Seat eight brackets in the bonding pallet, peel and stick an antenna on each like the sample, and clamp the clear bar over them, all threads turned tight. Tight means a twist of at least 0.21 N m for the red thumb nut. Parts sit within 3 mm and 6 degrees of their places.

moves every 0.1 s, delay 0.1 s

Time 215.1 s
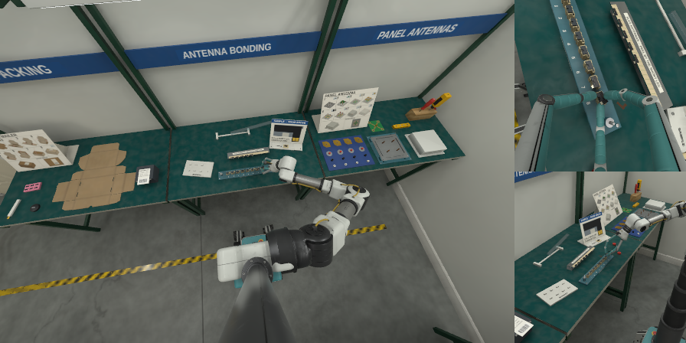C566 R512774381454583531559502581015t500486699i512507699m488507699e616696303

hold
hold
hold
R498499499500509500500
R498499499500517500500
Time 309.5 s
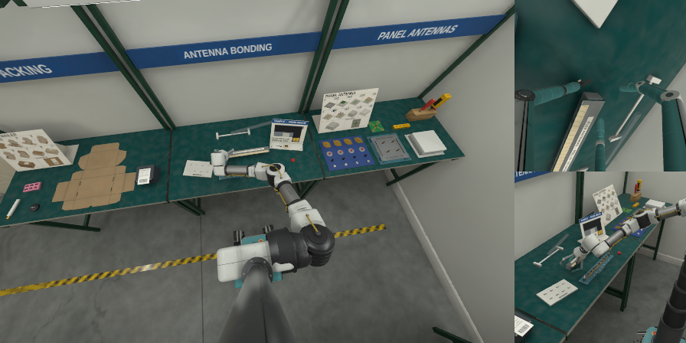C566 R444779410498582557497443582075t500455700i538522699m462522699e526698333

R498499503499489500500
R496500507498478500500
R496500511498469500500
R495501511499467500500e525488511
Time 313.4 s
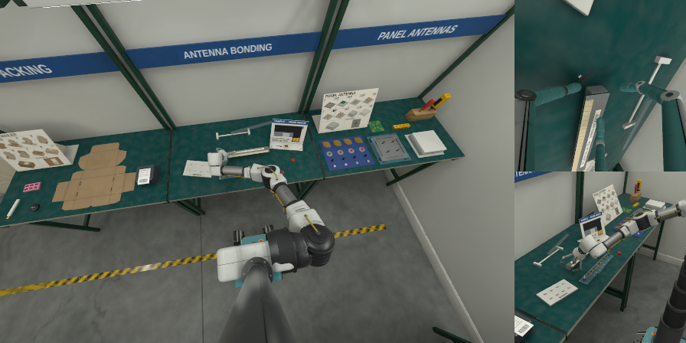C566 R447779410512582556516442580074t500456700i538522699m462522699e520699330

R499504500500508500500
R499503500
R497502500
R496501501
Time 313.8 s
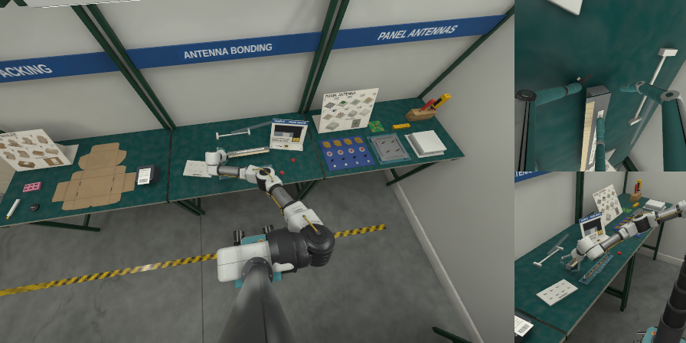C566 R448780411517582555523443579074t500457699i538522699m462522699e514699327

R494501502
R494500503t500498500
R492500503t500497500
R493500503
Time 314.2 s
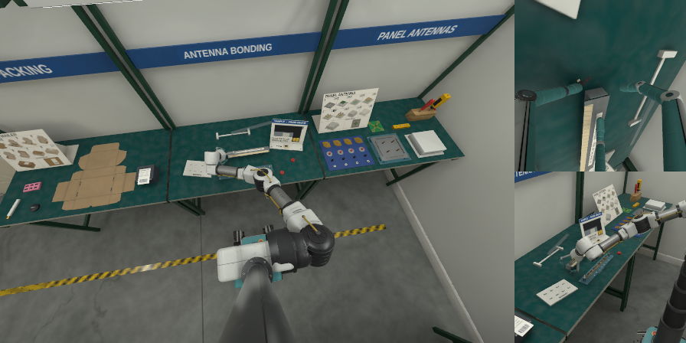C566 R446781412517582555523443579073t500458699i538522699m462522699e511698326

R493500503t500496501
hold
Rt500496501
hold
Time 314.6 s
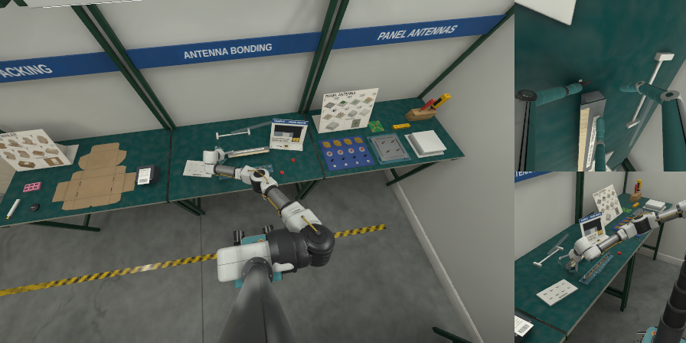C566 R444780413517582555523443579073t500458699i538522699m462522699e507697325

Rt500495500
hold
Rt500495501
R499501499500501500500
R499501500500507500500t500495501
R499502501499512500500e455488477
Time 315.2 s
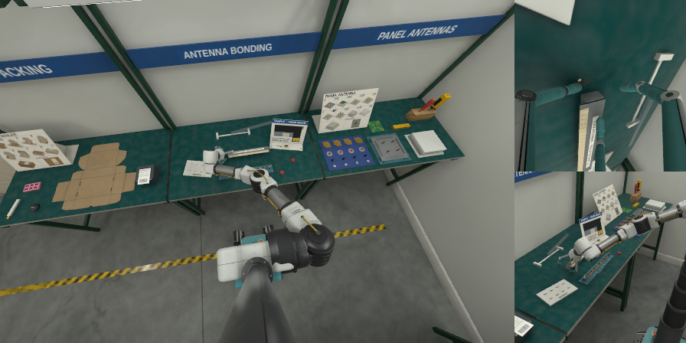C566 R444780413517582555523443579074t500457700i538522699m462522699e506697325

R498501501500513500500e455479479
R500500502t500494501e468480488
R501499502501506501500t500491501e484487496
hold
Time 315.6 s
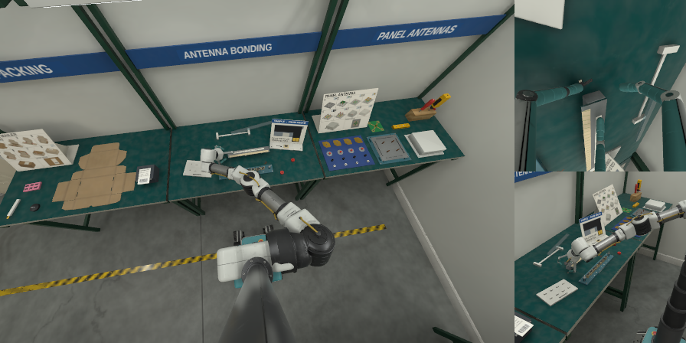C565 R444781414523583551531444576072t500459699i538522699m462522699e495692320

Rt500493501
R501501499
hold
hold
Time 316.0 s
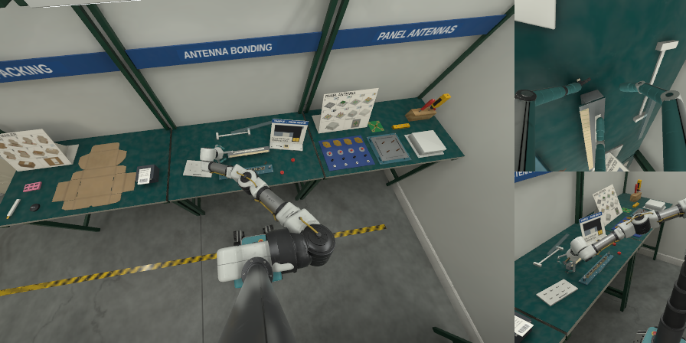C565 R445780414524583551534444576075t500456700i538522699m462522699e494690320

hold
R502499498
R502497498501498499500
R502495498499491500500
R501493497498481501500e553487540
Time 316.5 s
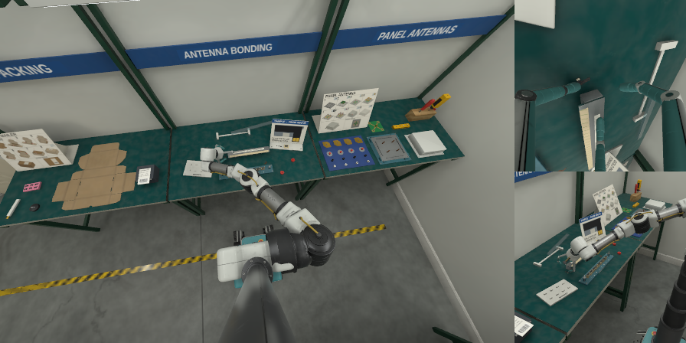C566 R445780414523583551533444576075t500454700i538522699m462522699e496690321

R501493497497472502500e565484544
R501493498497465502500t500499499e565483540
R500494498498462502500t500504499
R498495498500461502500t500505499
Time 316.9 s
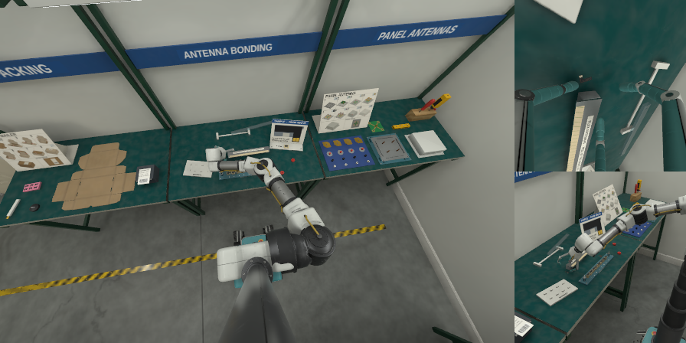C566 R444779413507584553510446584078t500451700i538522699m462522699e513686333

R497496498502461502500t500504500
R497496499505461502500e546491515
R497496499507462502500
R497497499509464502500
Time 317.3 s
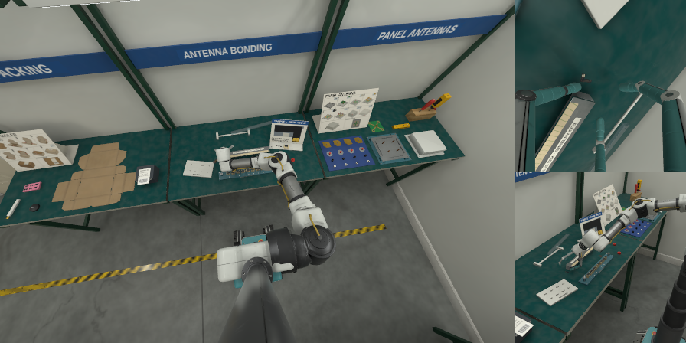C566 R441777413483583553476444579074t500456700i538522699m462522699e530683340

R498499498507473501500
hold
hold
hold
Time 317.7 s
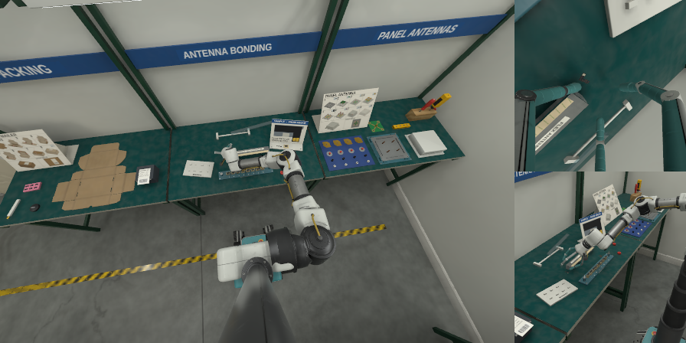C566 R439777413467579552457438566074t500456700i538522699m462522699e539681342

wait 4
R500498500
hold
hold
Rt500501500
hold
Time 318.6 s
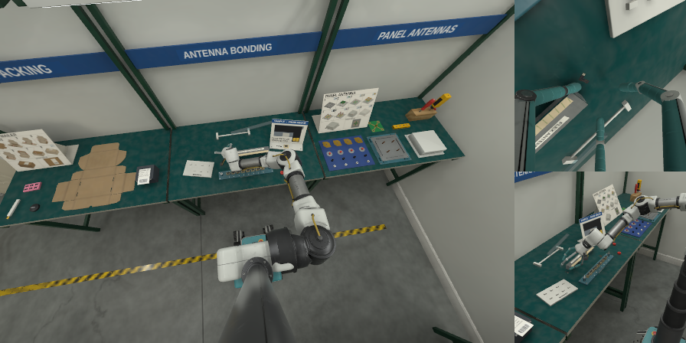C566 R440777413467579552457438566074t500456700i538522699m462522699e540681342

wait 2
R501499499 B501501500
R503499498 B502502500
R504499496 B504504500
R506499495 B505505500
R508499494 B506506500
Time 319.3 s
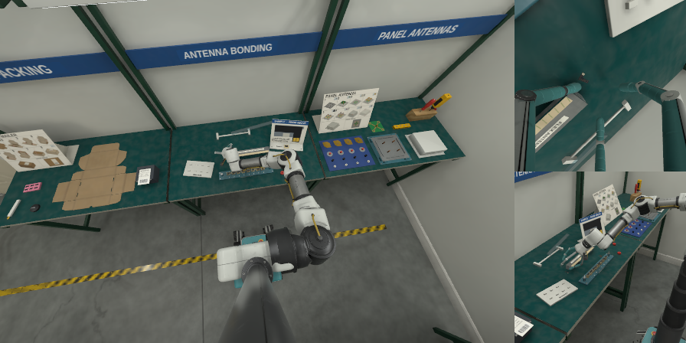C566 R440777413467579552457438566074t500456700i538522699m462522699e540681342

R509499493 B506507500
R511499491 B507508500
R512499490 B508509500
R514500489e518498501 B509510500
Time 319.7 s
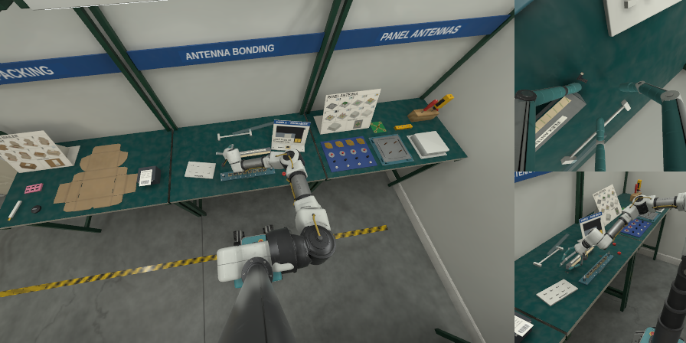C566 R443777411467579552457438566074t500456700i538522699m462522699e544681343

R515499489t500501499e519498501 B510511500
R516499488e519498501 B511512500
R517499488e521499500 B511512500
R517499487t500499500e522499499 B511512500
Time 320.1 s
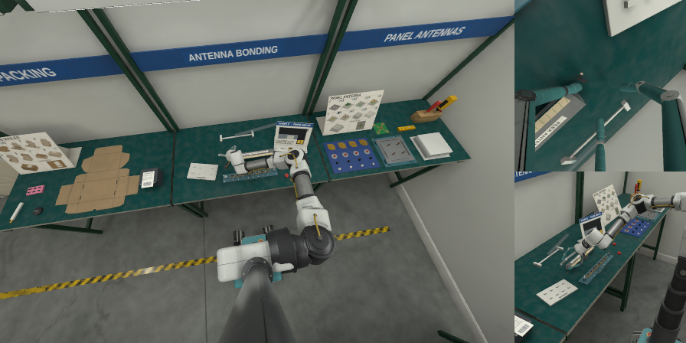C566 R447777408467579552456438565074t500457699i538522699m462522699e549681343

R518499486t500499501e523499499 B511513500
R519499486e523500498 B511513500
R518500486e523500498 B511513500
R518499486e521500498 B512512500
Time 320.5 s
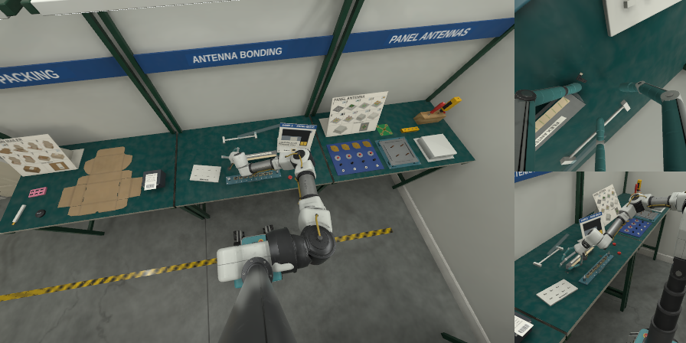C566 R453777404467579552456438565074t500456700i538522699m462522699e556680343

R518499486e522500497 B512512500
R518499488e521499497 B511512500
R517499488e519500497 B510512500
R516498488e519499497 B510511500
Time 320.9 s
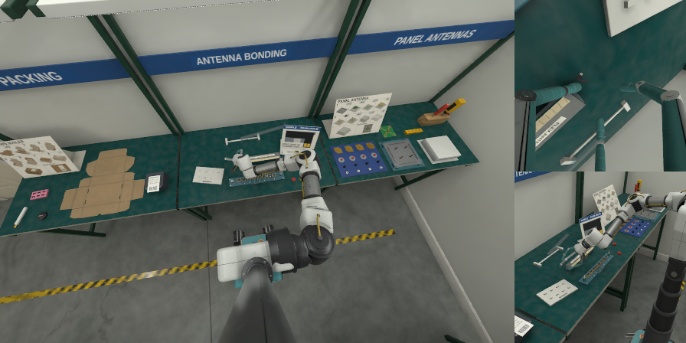C566 R459777400467579552456438565074t500456700i538522699m462522699e563680342

R514499489e518501496 B509510500
R514499490e517500496 B508509500
R513499490e514499497 B507508500
R511498491 B507507500
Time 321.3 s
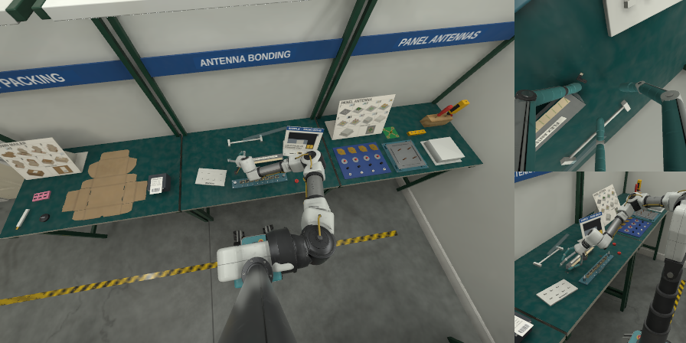C566 R464777397467579552456438566074t500456700i538522699m462522699e569680341

R509499492 B506506500
R508499494 B505505500
R506499495 B503504500
R505499495t500499500 B502503500
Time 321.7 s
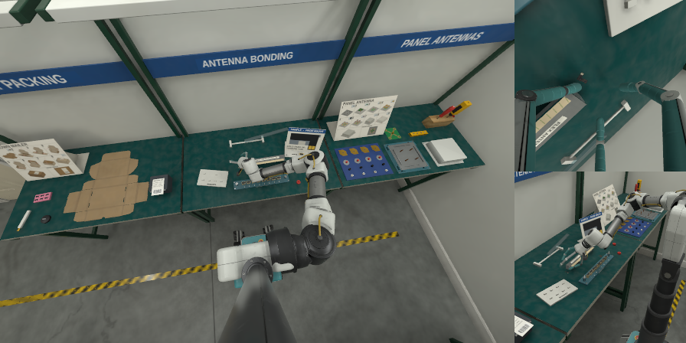C566 R468777395467579552456438565074t500456700i538522699m462522699e572680340

hold
hold
hold
hold
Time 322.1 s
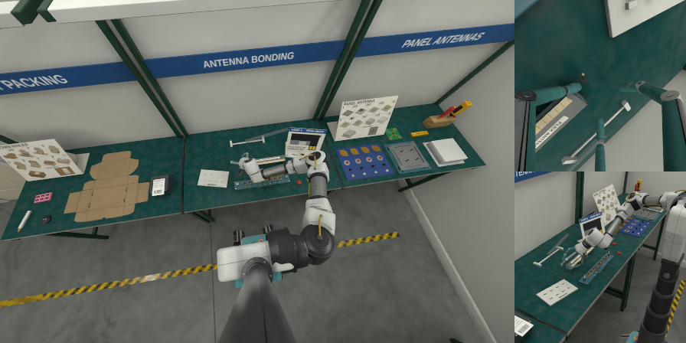C566 R469777394467579552456438565074t500456700i538522699m462522699e574680340

R498500501
R497501503500500500500
R495502505
R495503506
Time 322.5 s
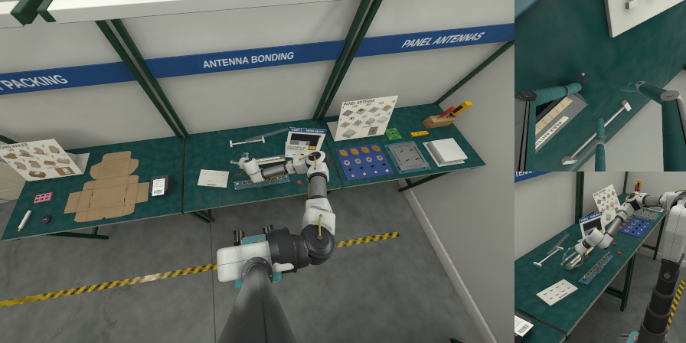C566 R469777395467579552457438566074t500456700i538522699m462522699e573680340

R495503506
R495503506
Rt500500499
hold
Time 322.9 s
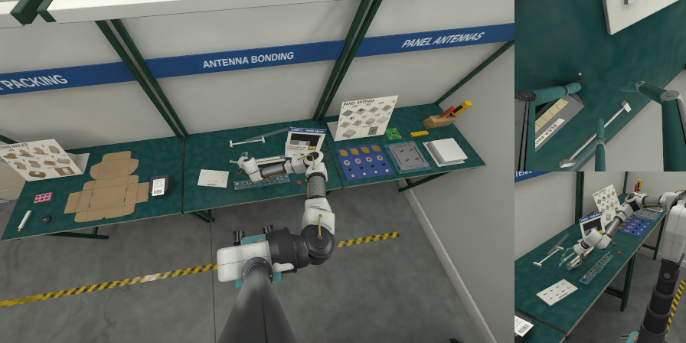C566 R467778397467579552457438566075t500455700i538522699m462522699e571681340

hold
Rt500501500
hold
Rt500501501
hold
hold
R499499499
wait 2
R499501499499500501500
R499503499
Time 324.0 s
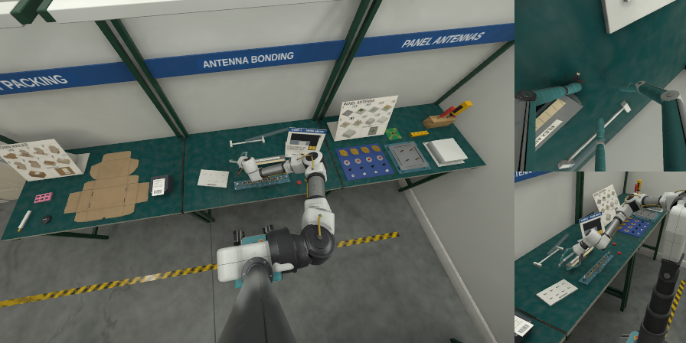C566 R467779397467579552457438566074t500456700i538522699m462522699e570682340

R500504499
R499504499
R497502498
R495501497
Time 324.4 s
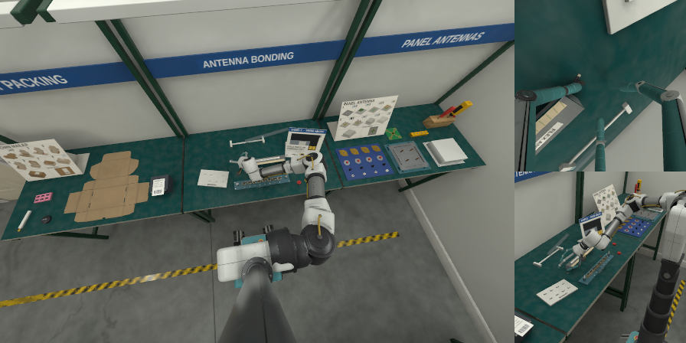C566 R467780397466579551457439566074t500457700i538522699m462522699e570682340

R493500497
R492500496t500498500
R491500496
R492500496t500497500
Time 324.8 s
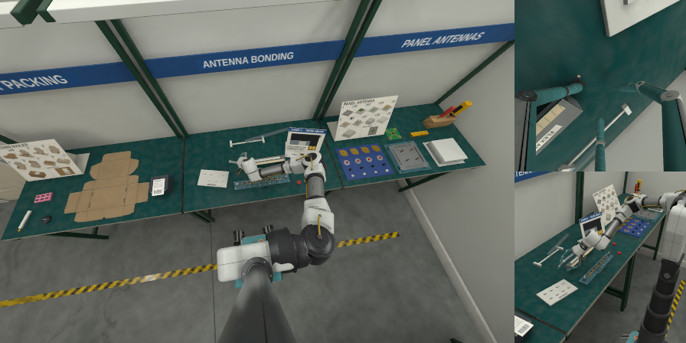C566 R465780397466579551457439566073t500458699i538522699m462522699e569683340

R494500497
Rt500496500
hold
hold
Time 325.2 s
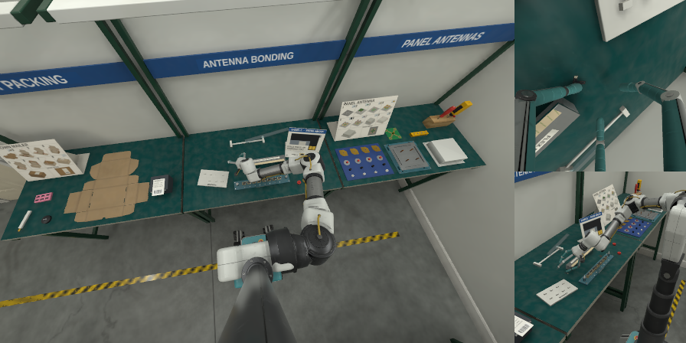C566 R463780396466579551457439566073t500458699i538522699m462522699e568683340

Rt500496501
hold
R499500498500499500500
R498500497500496500500t500496501
R497500497499491499500e503491502
R497500496499488499500t500495500
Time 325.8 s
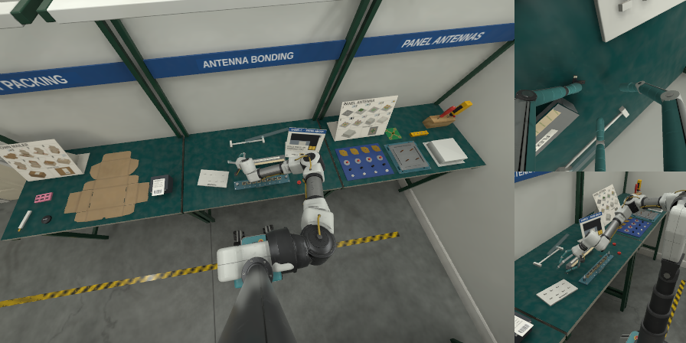C566 R463780396465579551456439566074t500457700i538522699m462522699e568683340

R496500496499486499500
R496501495499486500500t500495500
R496500495499485500500
R496500495500485500500e503487503
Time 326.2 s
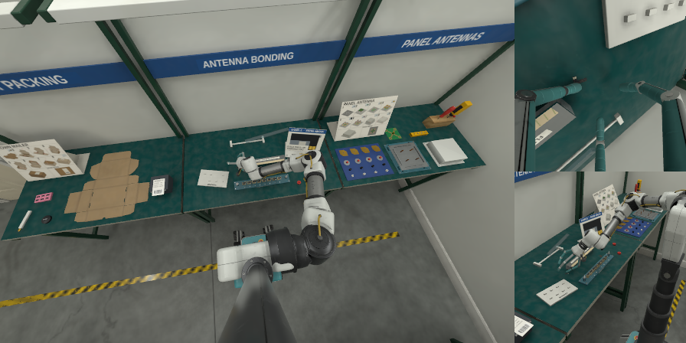C566 R461780395460580545447440560074t500457699i538522699m462522699e568680341

R496500495500485500500e500487504
R496501495500485501500e501488503
R496501495500485501500e502490502
R496501495501485502500e501491502
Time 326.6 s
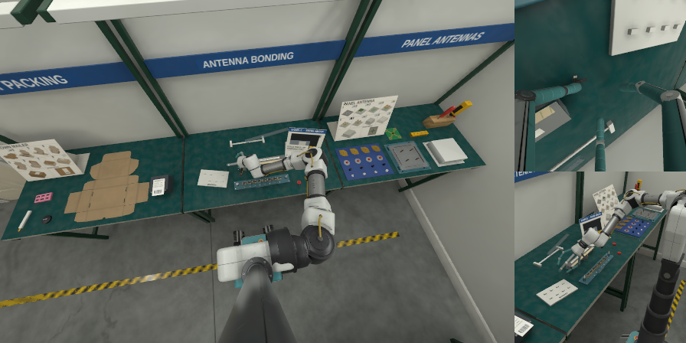C566 R460780393453580538438440551074t500456699i538522699m462522699e569675342

R496501495501486502500t500495501e500492502
R496501496501490501500e500495501
Re500499500
hold
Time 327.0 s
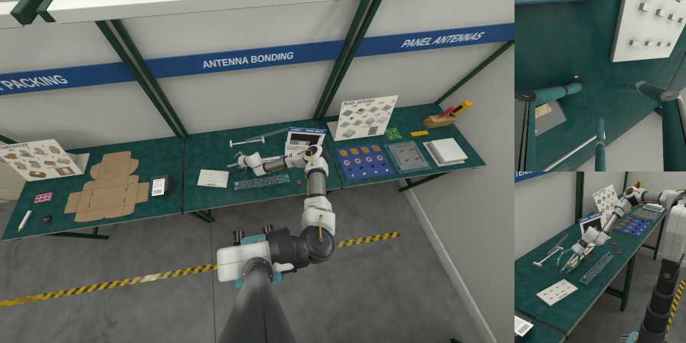C566 R459780392447579531432439540074t500456700i538522699m462522699e568672343

hold
hold
R497500499500500501500
R496498499
R494495499t500496500
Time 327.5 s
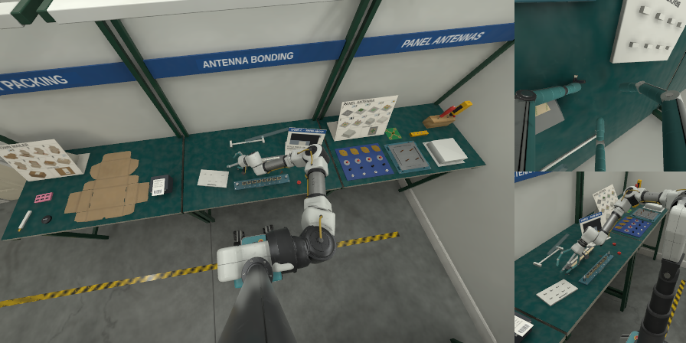C566 R458780392447579530431439539075t500455700i538522699m462522699e568671344

R492492498t500497500
R490487497500500500500t500499500
R488482495499500498500t500502500
R491483493495500492500t500504500
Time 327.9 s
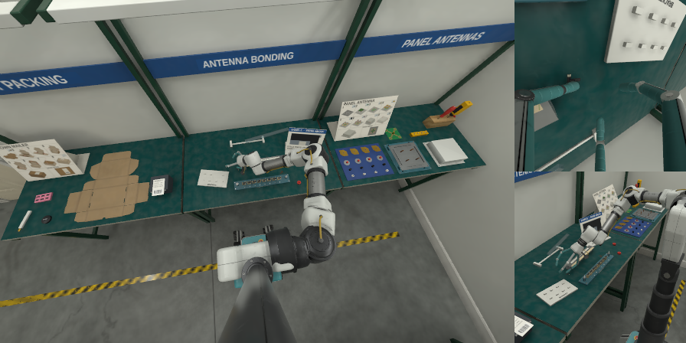C566 R456777391446579530431439539077t500452700i538522699m462522699e567671344

R496487492491499485500e438425513
R503491494489499479500
R509493497490500478500e413418499
R513494501491501479500e426443493
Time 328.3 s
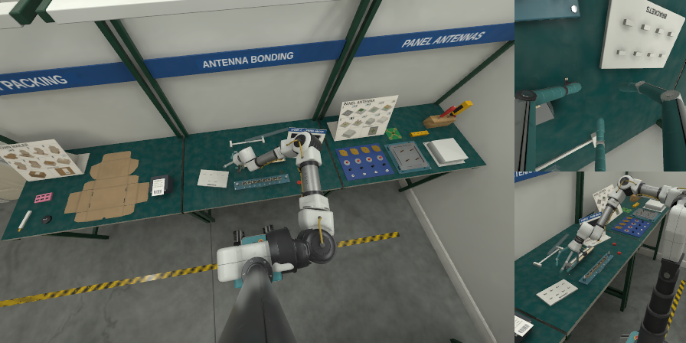C566 R455775387458588521423453543074t500456700i538522699m462522699e553653347

R513497499491501480500e452472492
R512500495490501480500e470498496
R512502491486500475500e482527500
R513503489484500473500e485542501
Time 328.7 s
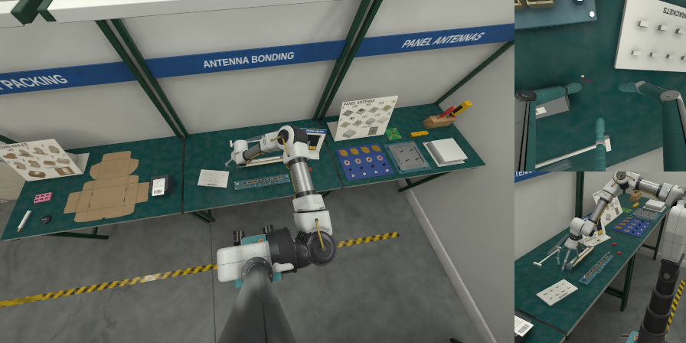C566 R462774389478597514416474547074t500456700i538522699m462522699e536639345

R511502489486499478500e488538500
hold
hold
hold
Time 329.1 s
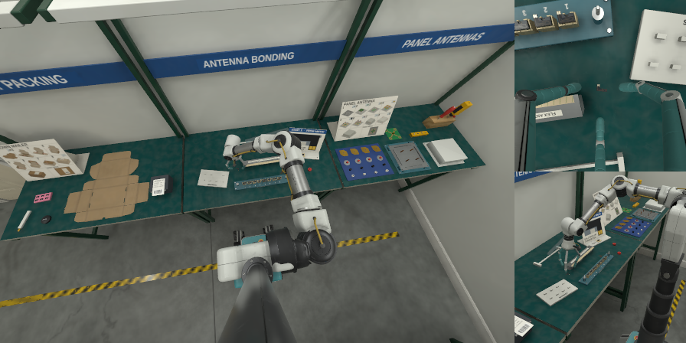C566 R466776385499600500412499548074t500456700i538522699m462522699e532649345

hold
hold
Rm499501501
Rt500491501i508505502m492505502
Rt500474503i523513503m477513503
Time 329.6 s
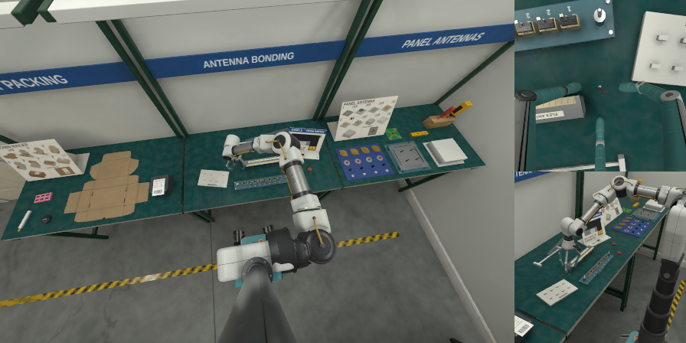C566 R466776385500600500412500548076t500456700i538522699m461522700e531650345

Rt500458501i536521501m464521501
Rt500461498i535520498m465520498
Rt500476497i522513497m478513497
hold
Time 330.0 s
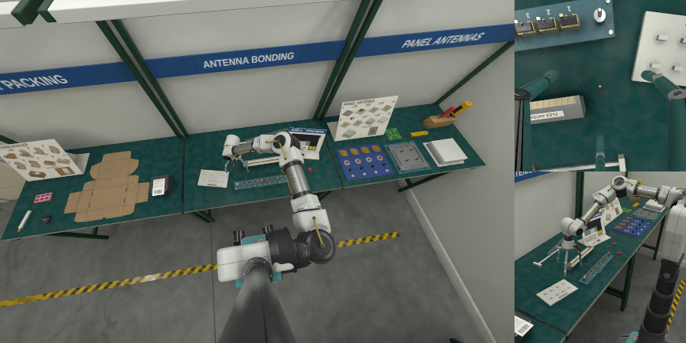C566 R466776385500600500412500548169t500409701i578545701m421545701e531650345

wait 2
Rt500503500i498498500m503498500
Rt500509500i493496500m508495500
Rt500511500i490494500m509494500
Rt500511499i491495499m509495499
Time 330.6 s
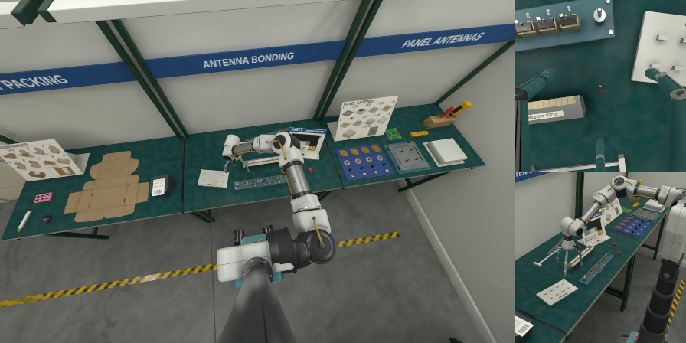C566 R466776385500600500412500548166t500411700i577545700m423544700e531650345

Rt500511499i491495499m509495499
Rt500511500i490494500m509495500
Rt500513500i489494500m510494500
Rt500513500i489494500m510494500
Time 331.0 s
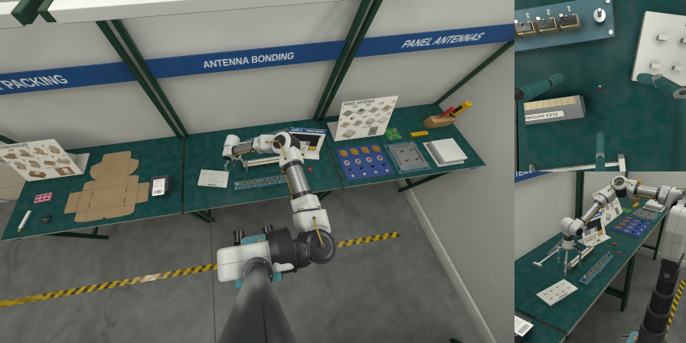C566 R466776385500600500412500548136t500426699i564537699m435538700e531650345

Rt500512500i489494500m510494500
Rt500513500i489494500m510494500
Rt500513500i489494500m510494500
Rt500512500i489494500m510494500
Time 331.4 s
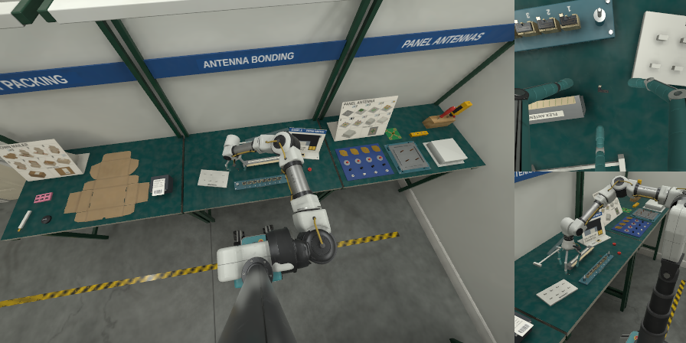C566 R466776385500600500412500548103t500443699i550529699m448530700e531650345

Rt500512499i489494500m510494500
Rt500512490i490494494m510494500
Rt500512480i490494484m510494490
Rt500512471i490494473m511494480
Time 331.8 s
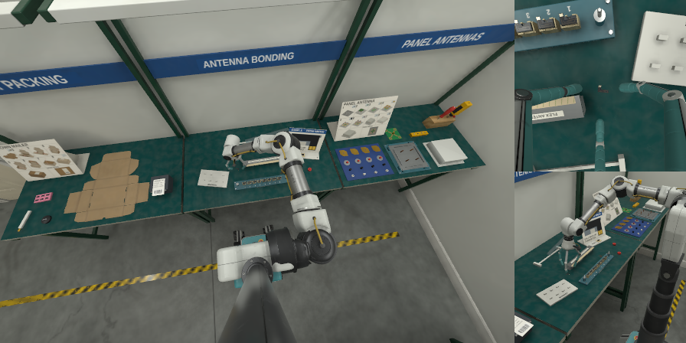C566 R466776385500600500412500548071t500461693i535521695m461522699e531650345

Rt500511479i491494475m510494470
Rt500511490i492495486m509495479
Rt500510498i492495495m508495489
Rt500510500i491495499m508496498
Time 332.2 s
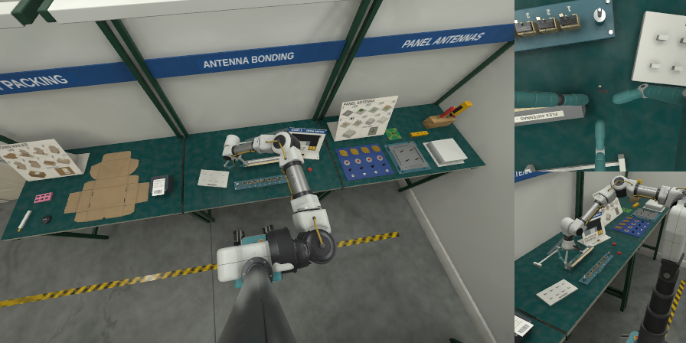C566 R466776385500600500412500548039t500476668i523513668m476514669e531650345

Rt500505500i495497499m510495499
Rt500504500i496498500m505498500
Rt500501500i499500500m501500500
Rt500504498i496498498m502498498
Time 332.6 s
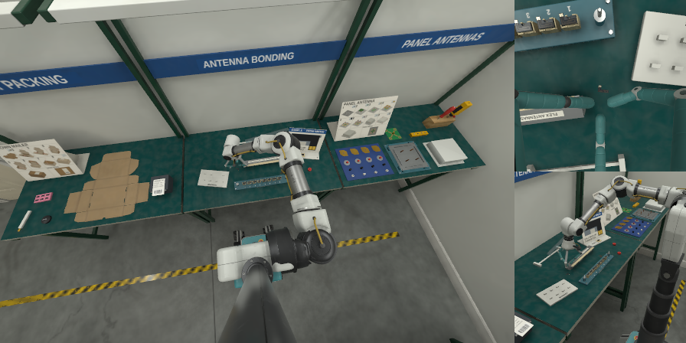C566 R466776385500600500412500548021t500484667i515509667m485509668e531650345

Rt500501500i498499500m502498500
Rt500502499i497498499m503498499
Rt500498501i500500501m500500501
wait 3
R499507499500498500500e503513500
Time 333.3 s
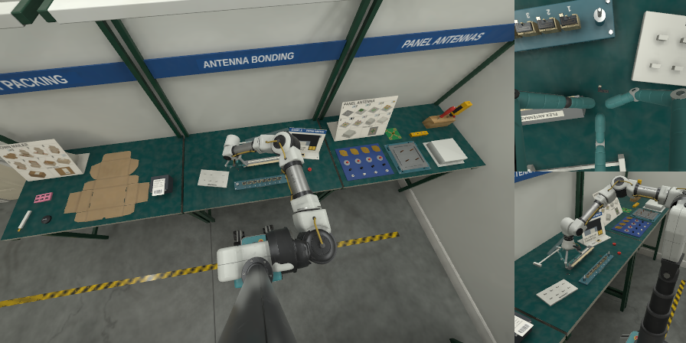C566 R466776385500600500412500548018t500484667i513508667m487508667e531650345

R499515499500496500500e504526501
R499523498500494500500e507534500
R500526499500494500500e507537499
R500526498500494500500e503534498
